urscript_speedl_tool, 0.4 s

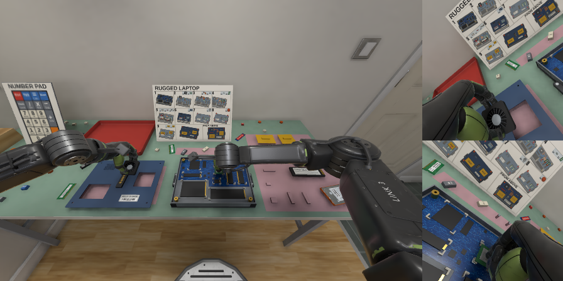R 35 493 367, 1 100 -1, 2 1 100, 0, tips 23 46 82, 17 52 126, 6 44 76, -10 40 67, -24 39 61. L -301 418 324, 0 100 0, 0 0 -100, 40, tips 15 -21 124, 23 -75 125, 6 -76 125, -10 -43 56, -22 -42 51. Base. Head 0 42. Camera 1322, 0 67 74, 100 0 0

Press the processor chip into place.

speedl(in_tool([-0.001, 0.000, 0.041, -0.02, 0.00, 0.00]), a=5) # right
rq_move(255) # right
set_thumb([-0.005, -0.003, -0.001]) # right
set_index([0.000, -0.005, -0.002]) # right
set_middle([0.000, 0.000, 0.000]) # right
set_ring([0.000, 0.000, -0.003]) # right
set_little([0.003, -0.001, -0.004]) # right
speedl(in_tool([0.000, 0.000, 0.000, 0.00, 0.00, 0.00]), a=5) # left
rq_move(189) # left
set_thumb([0.000, 0.000, 0.000]) # left
set_index([0.000, 0.000, 0.000]) # left
set_middle([0.000, 0.000, 0.000]) # left
set_ring([0.000, 0.000, 0.000]) # left
set_little([0.000, 0.000, 0.000]) # left
set_base([0.000, 0.000, 0.000])
set_head([0.00, 0.00])
